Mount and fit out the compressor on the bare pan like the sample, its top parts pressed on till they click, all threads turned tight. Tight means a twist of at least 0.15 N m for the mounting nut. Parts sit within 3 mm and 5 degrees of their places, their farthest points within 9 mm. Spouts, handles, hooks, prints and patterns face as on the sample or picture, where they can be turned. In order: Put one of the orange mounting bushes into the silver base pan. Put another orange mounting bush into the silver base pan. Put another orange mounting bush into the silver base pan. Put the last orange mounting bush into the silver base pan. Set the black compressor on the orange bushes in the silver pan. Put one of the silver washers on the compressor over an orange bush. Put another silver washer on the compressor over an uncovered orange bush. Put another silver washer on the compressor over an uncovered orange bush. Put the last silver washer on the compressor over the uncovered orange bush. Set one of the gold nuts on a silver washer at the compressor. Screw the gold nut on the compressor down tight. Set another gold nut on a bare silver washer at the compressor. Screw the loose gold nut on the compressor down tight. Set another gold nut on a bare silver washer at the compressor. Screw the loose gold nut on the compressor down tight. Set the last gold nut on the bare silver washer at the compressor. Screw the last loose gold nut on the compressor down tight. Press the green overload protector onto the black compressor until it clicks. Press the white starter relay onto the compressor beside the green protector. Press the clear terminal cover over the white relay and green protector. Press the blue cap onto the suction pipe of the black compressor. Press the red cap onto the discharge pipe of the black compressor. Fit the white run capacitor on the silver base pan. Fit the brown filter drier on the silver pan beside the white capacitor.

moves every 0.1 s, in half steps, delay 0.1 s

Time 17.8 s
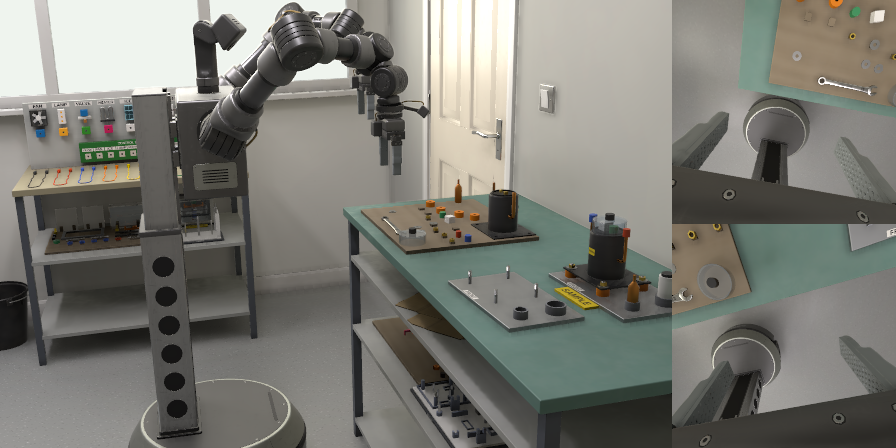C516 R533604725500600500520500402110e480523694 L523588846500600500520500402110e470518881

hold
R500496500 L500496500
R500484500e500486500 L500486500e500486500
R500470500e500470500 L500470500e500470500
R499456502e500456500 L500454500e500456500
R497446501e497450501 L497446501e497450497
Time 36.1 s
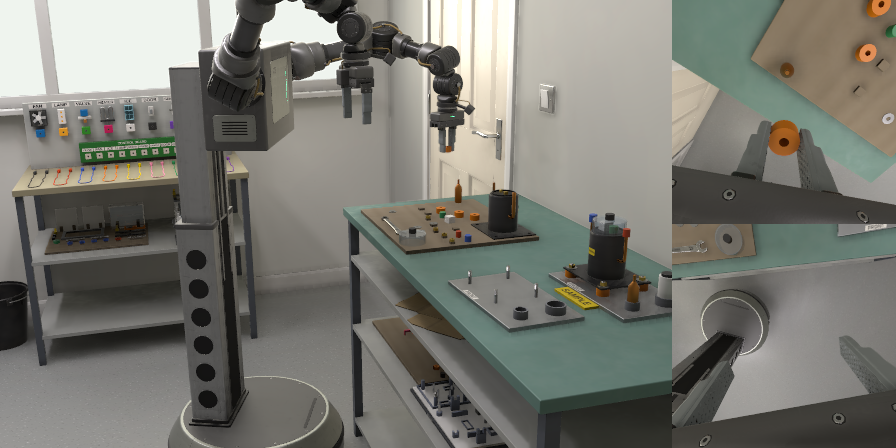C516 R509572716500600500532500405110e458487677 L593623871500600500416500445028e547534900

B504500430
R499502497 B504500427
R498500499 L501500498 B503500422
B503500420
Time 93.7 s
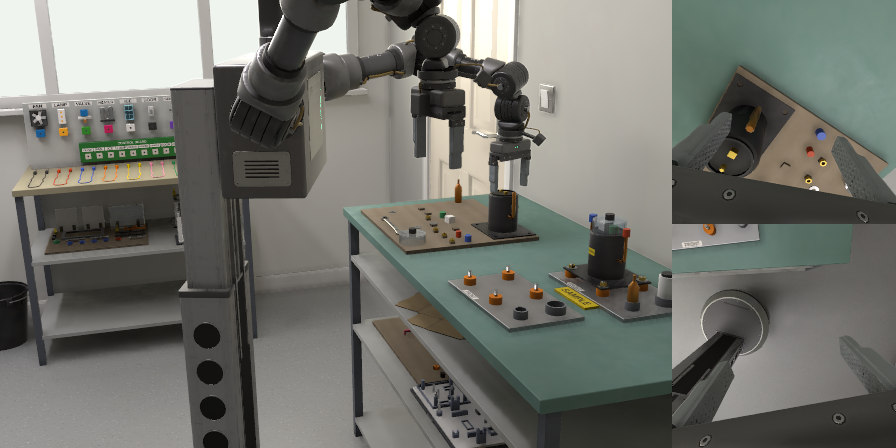C516 R545572590500600500540500409110e501487547 L617628769500600500422500437105e561539786

L507498605500466500500
L504510582500474500500
L503520549500484500500
L500520520
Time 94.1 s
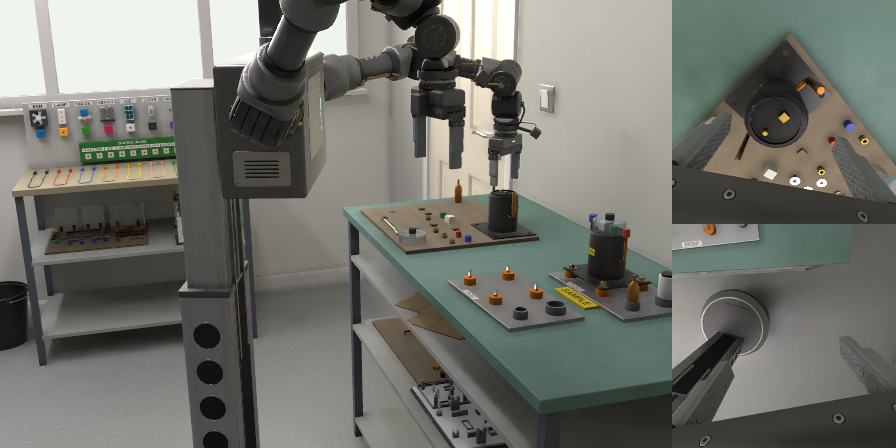C516 R545572590500600500540500409110e501487547 L618629786500600499435499424105e559542789

hold
L500500500503500499500
hold
hold
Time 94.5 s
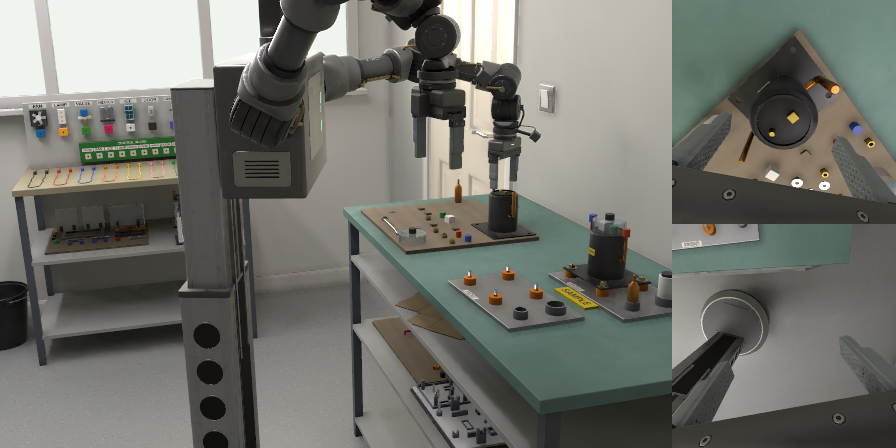C516 R545572589500600500540500409110e501487547 L618631787500600500436500423105e559542789

L500520500
L503542499
L501562498
L503568499
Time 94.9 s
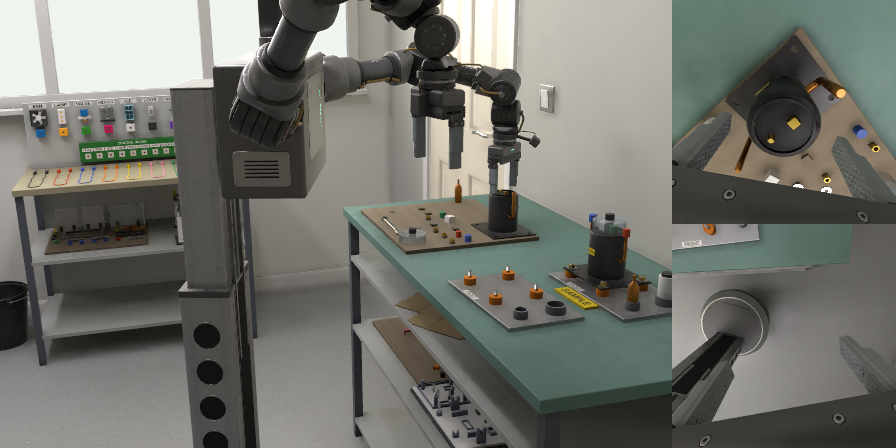C516 R545572590500600500540500409110e501487547 L618637786500600500436500423105e560547788

L500566500
L500556500
L498540499
L498528499
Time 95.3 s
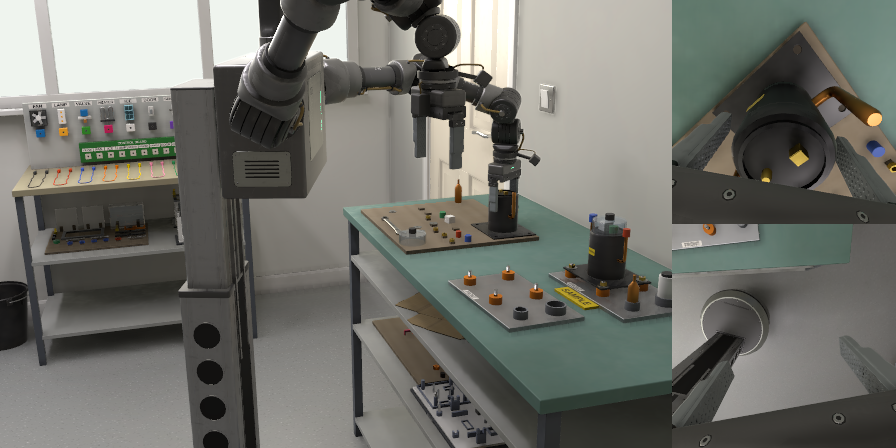C516 R545572590500600500540500409110e501487547 L618649787500600500436500423105e562554787

L500514500
hold
hold
L500498500500500500460
L500498500500500500460
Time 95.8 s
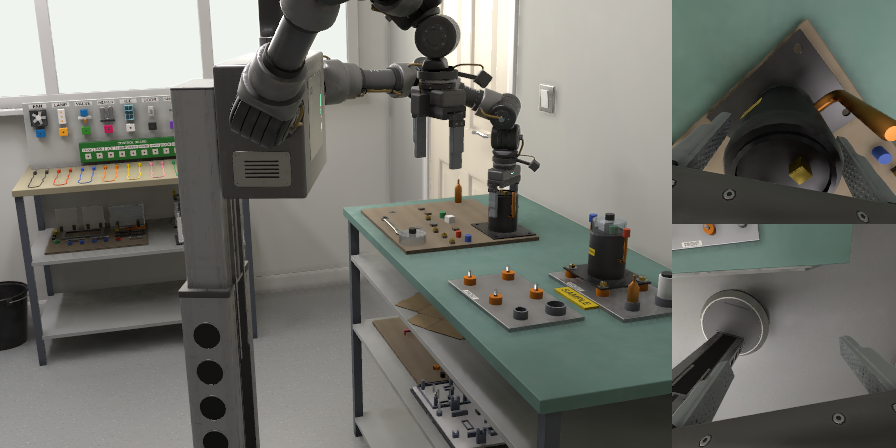C516 R545572590500600500540500409110e501487547 L618651787500600500436500423105e562556786

L500500500500500500460
L500500500500500500460
L498500499500500500470
hold
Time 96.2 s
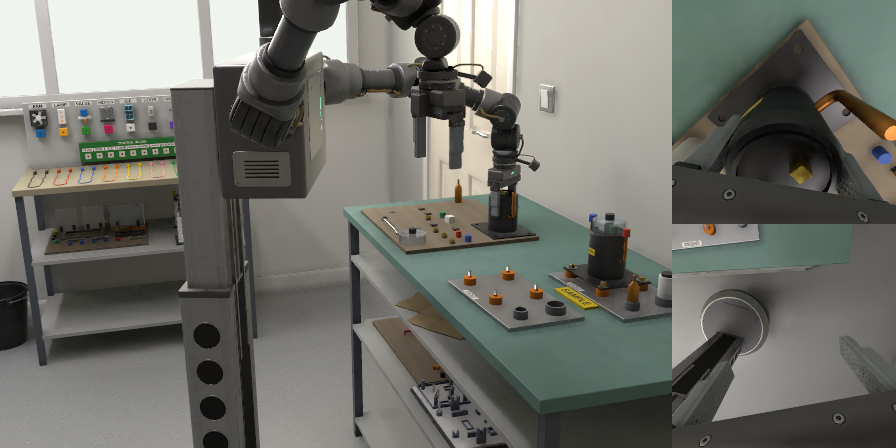C516 R545572590500600500540500409110e501487547 L618651787500600500436500423082e562556786

hold
hold
L500474500
L499448497500502500500
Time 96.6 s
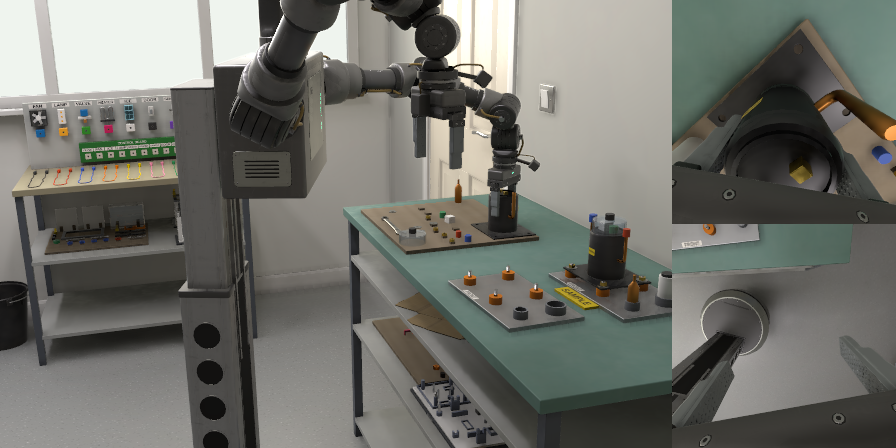C516 R545572590500600500540500409110e501487547 L617651787499600500436500423082e561555787

L499426487498510499500e493442512
L494418469499520497500e490438513
L489438454501530498500
L488464447501538498500
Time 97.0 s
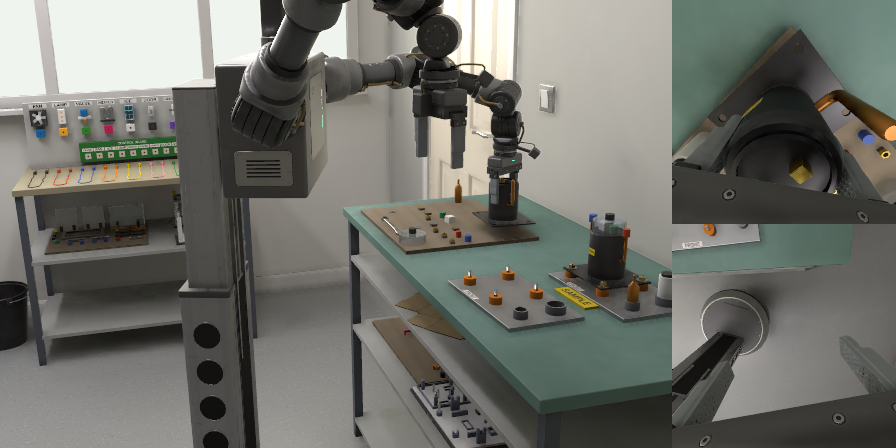C516 R546572590500600500540500409110e501486547 L617639782500600500427500432082e560546789

L485488444500542500500
L489492445500540500500
L489490445500540500500
L487488444500540500500
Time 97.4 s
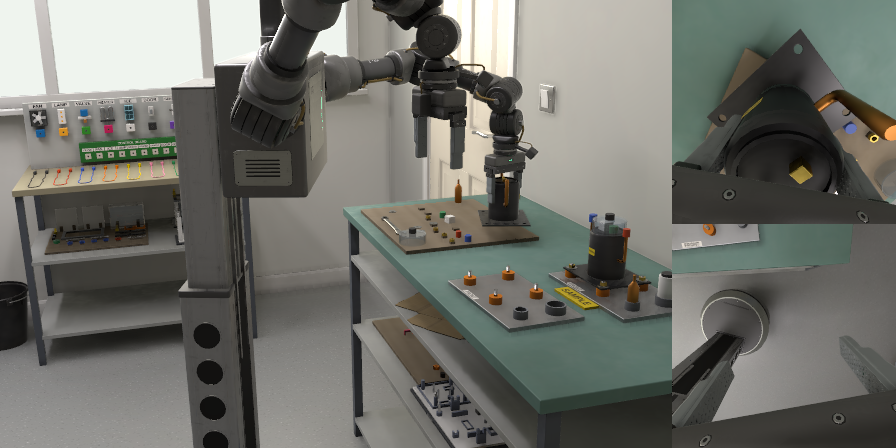C516 R546572590500600500540500409110e501487547 L615639771500600500411500455082e561544788

L485484444500540500500
L486486442500540500500
L488488442498540499500
L488490447498540499500e509484480
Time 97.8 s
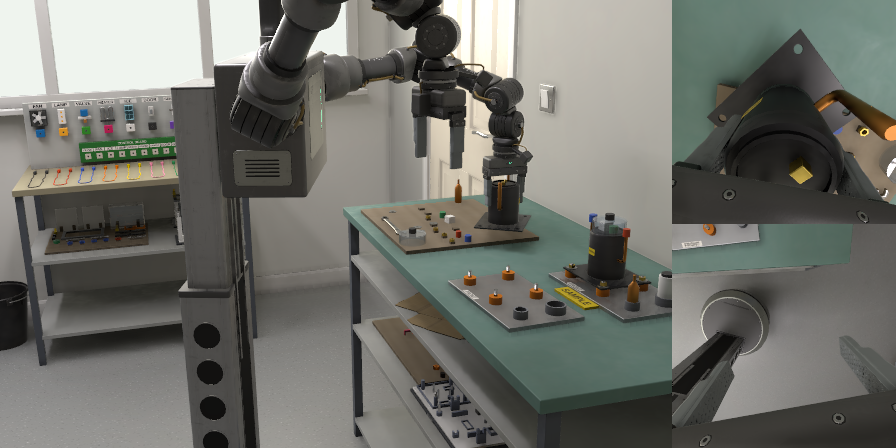C516 R546572590500600500540500409110e501487547 L613638760500600500402500482082e562542785

L486488446500540500500e510482476
L484488445500542500500e512484472
L485486444500540500500e514490471
L485488444500540500500e514494471
